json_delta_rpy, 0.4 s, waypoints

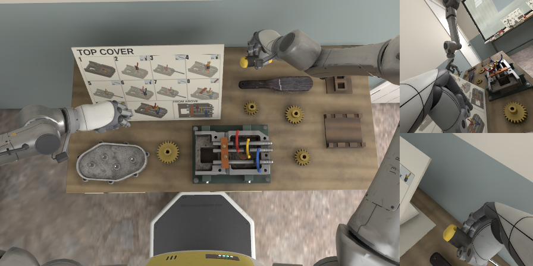R 673 -174 143, -16 12 -98, 97 22 -13, 26, tips 15 28 134, 27 70 135, 7 70 135, -11 47 60. L 459 210 195, 7 -33 -94, -30 89 -34, 0, tips 22 -48 87, 19 -51 134, 6 -47 80, -11 -43 72. Base. Camera 273 -6 1051, 18 1 -98, -1 -100 -1

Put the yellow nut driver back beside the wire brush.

{"right": {"position": {"x": 28.7, "y": -4.3, "z": -69.2}, "rotation": {"roll": -7.0, "pitch": -8.8, "yaw": -7.0}, "grip": 0.11, "thumb": {"thumb_x": 2.0, "thumb_y": 40.0, "thumb_z": -17.0}, "index": {"index_x": -4.3, "index_y": -20.3, "index_z": -7.2}, "middle": {"middle_x": -1.4, "middle_y": -19.2, "middle_z": -8.5}, "ring": {"ring_x": 0.0, "ring_y": 0.1, "ring_z": 0.0}}, "left": {"position": {"x": 0.0, "y": -0.1, "z": 0.0}, "thumb": {"thumb_x": 0.0, "thumb_y": -0.2, "thumb_z": 0.5}, "index": {"index_x": 0.0, "index_y": -0.2, "index_z": 0.3}, "middle": {"middle_x": 0.0, "middle_y": 0.0, "middle_z": 0.3}, "ring": {"ring_x": 0.0, "ring_y": 0.0, "ring_z": -0.1}}, "base": {"forward": -0.1, "left": -0.1, "turn_left": 0.0}}
